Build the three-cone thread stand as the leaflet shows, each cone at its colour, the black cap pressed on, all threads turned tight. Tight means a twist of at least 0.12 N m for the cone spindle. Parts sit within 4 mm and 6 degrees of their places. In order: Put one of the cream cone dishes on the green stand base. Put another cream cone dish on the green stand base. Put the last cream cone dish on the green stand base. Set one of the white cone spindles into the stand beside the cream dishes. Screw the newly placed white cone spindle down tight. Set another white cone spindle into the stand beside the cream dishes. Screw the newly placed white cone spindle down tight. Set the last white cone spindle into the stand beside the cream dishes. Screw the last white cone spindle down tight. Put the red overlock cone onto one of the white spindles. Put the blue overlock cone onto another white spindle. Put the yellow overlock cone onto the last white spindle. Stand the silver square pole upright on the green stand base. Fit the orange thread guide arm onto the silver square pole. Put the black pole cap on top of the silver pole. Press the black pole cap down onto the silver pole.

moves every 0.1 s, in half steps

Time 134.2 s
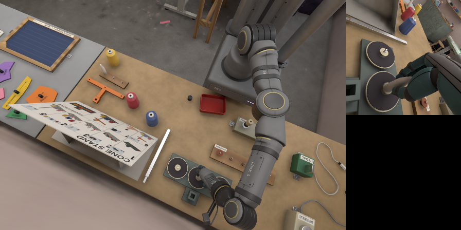C569 R536671253500600500460500592013t512526605i518553606m503550605e580617302

Rt499499500m500502500
R500500500500498500500t500498500i500502500m500503500
R500500502500494500500t500497500i500502500m500503500
R500500502500480500500t500495500i500507499m500506500
R500498502500456500500t501496500i500505499e574494502
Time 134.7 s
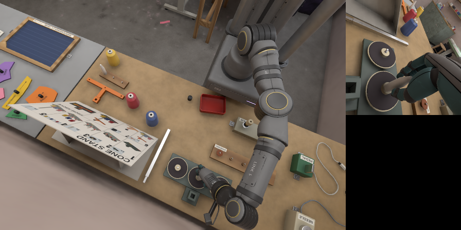C569 R536671253500600500455500589021t511522605i518557606m503555605e582616302

R500498500500428500500i500503499m501504500
R500498500500396500500
R500496502500374500500e645470539
R500498504500362500500m500501500
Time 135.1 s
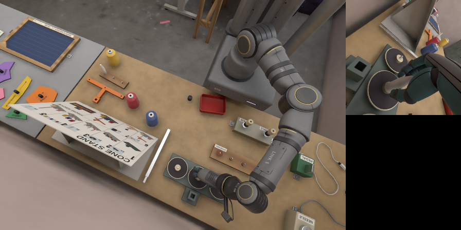C569 R537671252502600499414502551025t512520605i518558605m504557605e601613305

R498496504500358502500
R497498506500356504500
R497500506500358504500
R497502508500362504500
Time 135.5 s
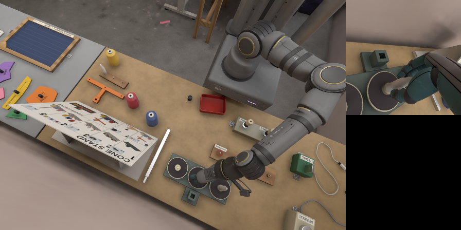C569 R536672253503600500403502474025t512520605i518558605m504558605e613599312

R497504508500372504500
R500498504500390504500
R500490498498408504500
R501484494496420504500
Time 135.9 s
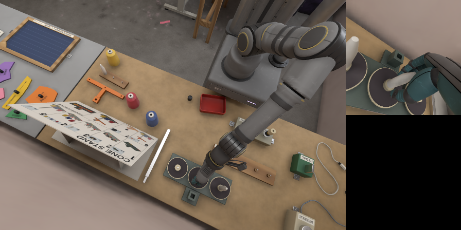C569 R536673254502600502434503425026t512520605i518559605m504558605e589573319

R501484492496424502500
R501484492496424502500i499499500
R499486494496420500500
R497488494496418500500
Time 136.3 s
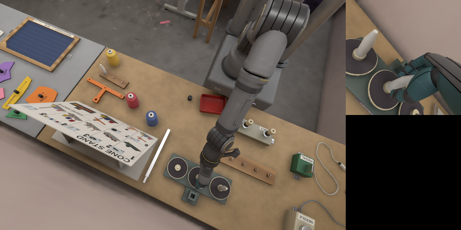C569 R537672254500600501472501404025t512520605i517558605m504558605e562568329

R496492496498406498500e372536555
R496494496498388498500e385554542
R498496498498370498500
R498498498498360496500
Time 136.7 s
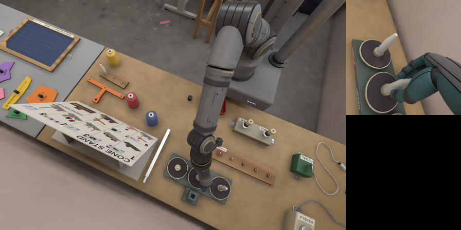C569 R537671253499600501533501406025t512520605i517558605m504558605e543574336

R496500502498356496500
R496502504500356498500
R496504504500356498500
R498502504500356500500
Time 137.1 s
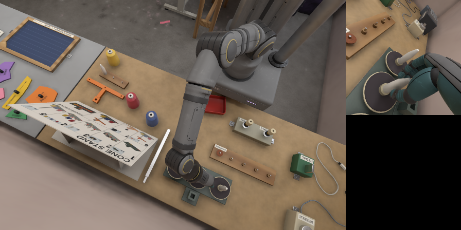C569 R536671252500600499591500459025t512520605i517558605m504558605e535590330

R500502504502368500500
R500502504502386500500
R502502504502418500500
hold
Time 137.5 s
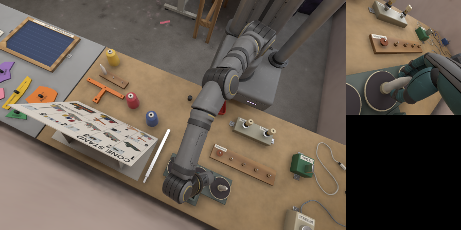C569 R536671253500600499598500518025t512520605i517558605m504558605e542609316

R502500504502480500500
hold
hold
hold
Rt500504500i500496500m500497500
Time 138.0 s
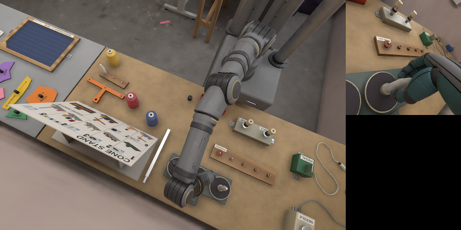C569 R536671253500600500597500523025t512520605i517558605m504558605e544612314

Rt500505500i500495500m500492500
Rt500505500i501495500
Rt500505500i501494500m500496500
Rt501500500i500495500m500496500
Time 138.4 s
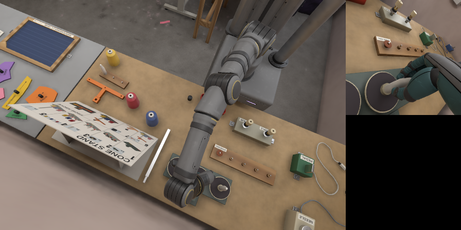C569 R536671253500600500597500523016t512524605i518553605m504551605e544612314

R500498500500506500500t501504499i500498499m500501500
R500498500500528500500t501508497i499497498m500499499
R498498500500556500500t501512497i500495498m500499499
R500498500500590500500t501510497
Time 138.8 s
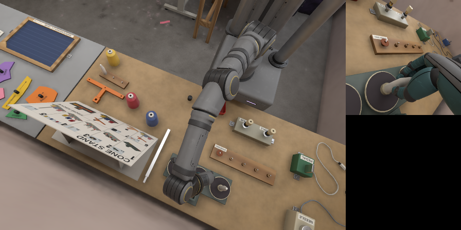C569 R536671253500600500599500510012t513526604i518552605m504551604e541607317

R502498500500618500500i500493498m500497499
R502498500500636500500t501509497
R502498500500642500500t501510497
R502498502500644500500i499494498
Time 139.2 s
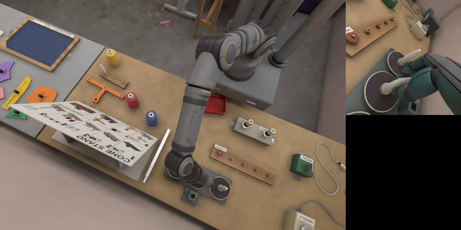C569 R536671253499600500583501445011t513526604i519550605m503549604e535589331

R502500502498646500500
R502500502498646500500
R502500502500642500500
R500500500500624500500
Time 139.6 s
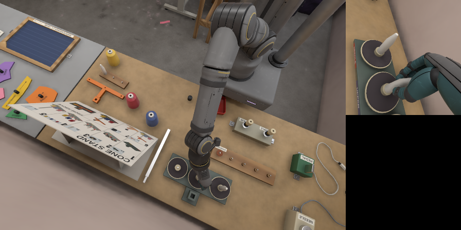C569 R536671253500600501517501402011t511526604i518550605m503550604e544574336

R500500500500604502500
R500500500500588502500
R500502500500580502500
R500502500500576502500
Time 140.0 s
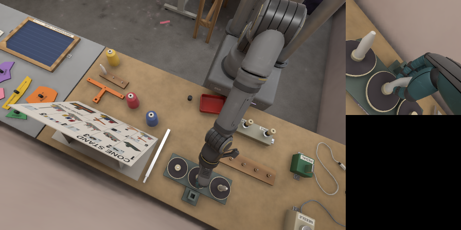C569 R536671253501600501468502405011t511527604i518551605m503550604e564568328

R500500500500574502500
R500500498500572502500
R500500498502578504500t503508498m500497499e695594444
R498498498502596504500
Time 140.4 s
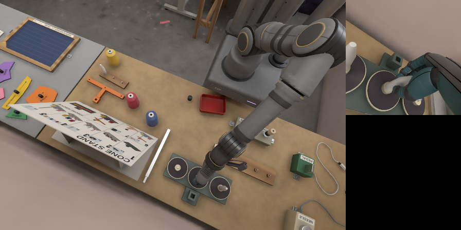C569 R536672253502600501428502431010t513528604i519552605m503550604e591574318

R500496496502616504500
R501494494501632506500
R503494494503640506500t499509497i499491497
R502496496503644506500
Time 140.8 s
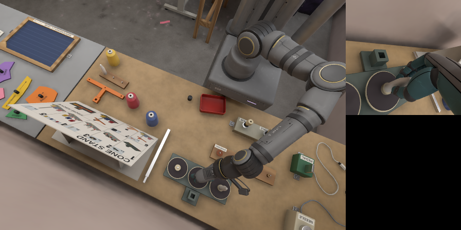C569 R536671253503600500400503492011t513526604i518551605m503548604e612601311

R502498498505644507500i499494498m501500500
R502498500506644505500
R502498500506640505500t505510497m500498499
R500498502506624503500
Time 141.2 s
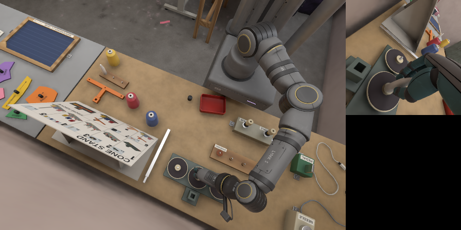C569 R536671252502600499425502566011t510527604i518551605m504551605e598613304

R500498502506598503500
R502498504504560500500t505508498i499493498m501495498
R502498504504530500500
hold
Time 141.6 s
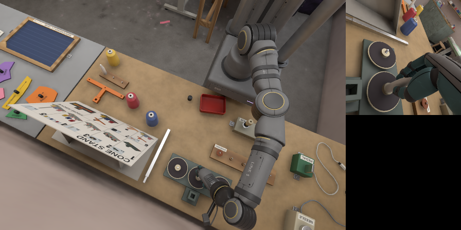C569 R536671253500600499460501592011t512527604i518551605m503551605e579617302

hold
hold
Ri500494498m500497499
Rt501504499i500497499m500498499
R502498502502496500500t500499500i500501500m500501500
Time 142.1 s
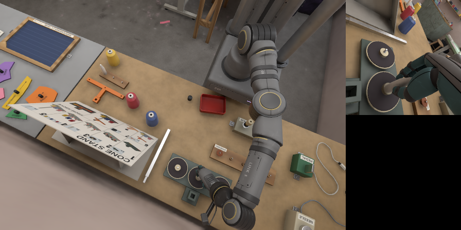C569 R536671253500600500462500592012t512527604i518552605m503551605e578617302

hold
R502498502502492500500t500498500i500502500m500502500
R502500500502486500500t500498500i500502500m500502500
R500500500502466500500t500496500i500504500m500504500
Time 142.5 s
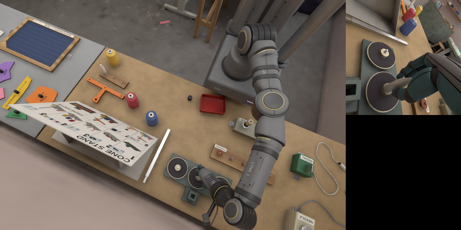C569 R536671253500600500457500590017t511524604i518554605m504553605e580616302

R500500500500440498500i500504500m500504500e594490504
R502500500500408498500t501498500m500504500
R502498500500382500500t501499500i500502500
R500496502500366502500m500502500
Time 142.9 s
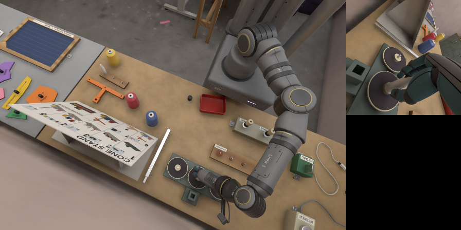C569 R536671252502600500419501559023t512521604i518558605m503557605e597614303

R500496504500358502500e623446553
R500498504500356502500
R500498504500354502500
R499502506500358502500
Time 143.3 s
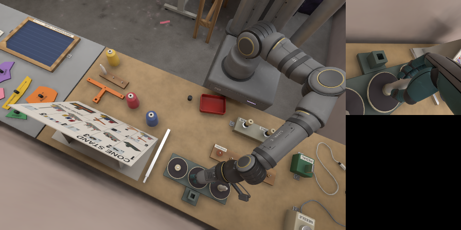C569 R536671252503600500402503482024t512521604i518558605m503558605e613602311

R497504508500362502500
R500502504500380504500
R500494500497400506500
R501488494496416504500
